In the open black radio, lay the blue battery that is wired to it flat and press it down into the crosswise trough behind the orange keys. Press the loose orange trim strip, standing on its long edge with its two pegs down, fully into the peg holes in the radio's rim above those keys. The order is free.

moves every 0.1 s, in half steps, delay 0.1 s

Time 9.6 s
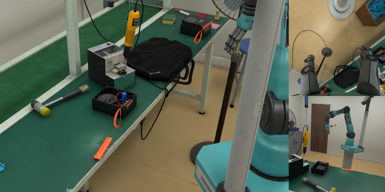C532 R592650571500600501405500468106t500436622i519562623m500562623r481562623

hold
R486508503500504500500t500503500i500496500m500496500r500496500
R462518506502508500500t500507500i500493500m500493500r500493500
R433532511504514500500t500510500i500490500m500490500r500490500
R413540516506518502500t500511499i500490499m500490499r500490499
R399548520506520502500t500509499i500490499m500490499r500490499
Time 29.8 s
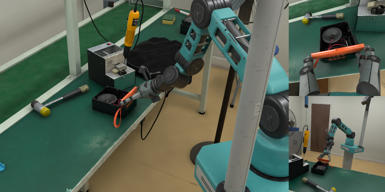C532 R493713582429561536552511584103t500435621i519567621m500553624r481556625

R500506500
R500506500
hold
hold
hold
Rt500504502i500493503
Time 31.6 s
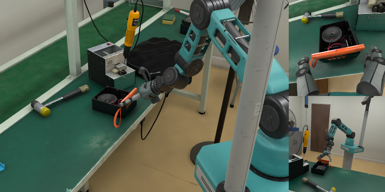C532 R493714582429561536553512584106t500426616i519576615m500571618r481572618

Ri500497502
R502490500t500501500
R504472498
R502462498495498486500t500506504i500497502m500496503r500497502
R496462502488494461500t500509506i500494504m500492505r500494504
R492466508480492443500t500511506i500491506m500489506r500491506
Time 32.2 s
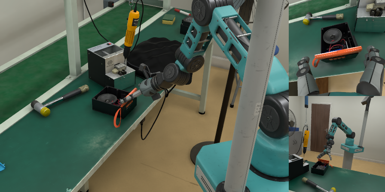C532 R494709582431564535552511584106t500427616i519572617m500572618r481572617

R492470510475490433500t500513504i500489505m500488504r500489505
R490478510471490429500t500513502i500488503m500488502r500488503
R485490511471488431500t500507500i500488501m500489500r500488501
R484504509473490439500t500501500i500489500m500490500r500490500
R488514503482492461500t500500499i500490500m500496500r500491500
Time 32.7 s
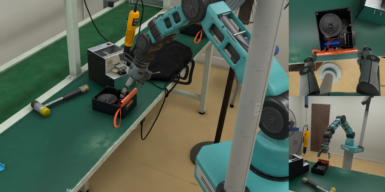C532 R491704584476596512547501588097t500443622i519557623m500555624r481556623

R494518500491496482500t500503500i500496500m500496500r500496500
R500512500t500508500i500497500m500497500r500496500
Rt500505501i500499500m500499500r500499500
R500500500500500500500i500496500m500497500r500496500
Rt500500499i500499500m500499500r500499500
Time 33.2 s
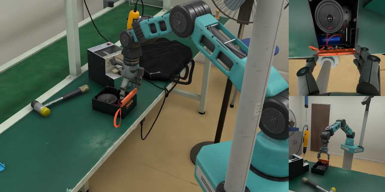C532 R490707585494600503544500590087t500446622i519549623m500548623r481548623

Rt500503499
R500502500t500503500i500499500m500499500r500499500
R500508500t500502500i500501500m500499500r500501500
R500512500t500502500i500499500r500499500
R500514500i500501500m500501500r500501500
R500516500m500501500
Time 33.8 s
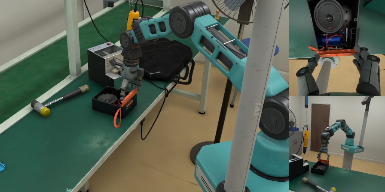C532 R490708585494600503544500590083t500450622i519547623m500547623r481547623

R500522500t500502500m500501500
R500526500t500503500m500500501
R500532498m500500501
R500538498t500504501
R500540498
R500542498t500505502
Rt500506502m500501502
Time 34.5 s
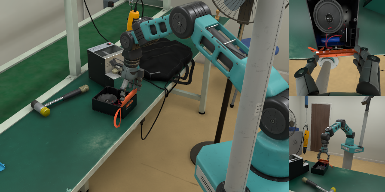C532 R490708585493600504544500590083t500449621i519547623m500547622r481547623

hold
Rt500507502
Rt500508502
hold
Rt500509502
R500500500500500500500m500501503
R500498500498500498500t500510502
R500490500t500507502
R500466496t500498500m500499500
R504436492t500492499i500503500m500502499r500504500
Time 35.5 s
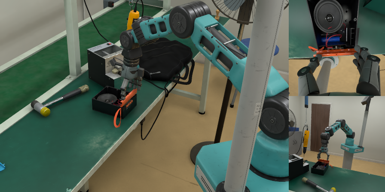C532 R490707585494600502544501590077t500456623i519547623m500549625r481547623

R513418487t500488499i500507500m500506499r500507500
R517416481t500487499i500510500m500510499r500510500
R519426481t500488500i500511500m500511499r500510500
R515446485t500487498i500511499m500511498r500511499
R508472490t500489498i500511497m500511497r500511497
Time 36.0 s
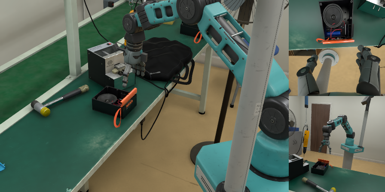C532 R493689581493600503544500590099t500443622i519557623m500557624r481557623

Rt500488495i500510495m500511495r500511495
R500500500r500507496
Rt500494496
hold
hold
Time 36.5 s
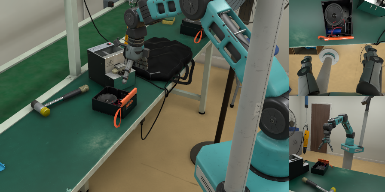C532 R494685580494600503544500590106t500430618i519570619m500570619r481570619

hold
hold
hold
hold
hold
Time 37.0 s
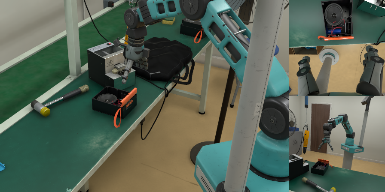C532 R494685580494600503544500590106t500428617i519571618m500571618r481571618

hold
hold
hold
hold
hold
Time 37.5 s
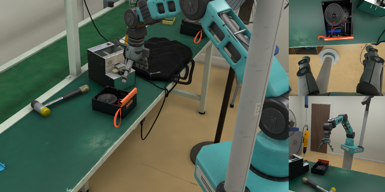C532 R494685580494600503544500590106t500428616i519571618m500571618r481571618

done
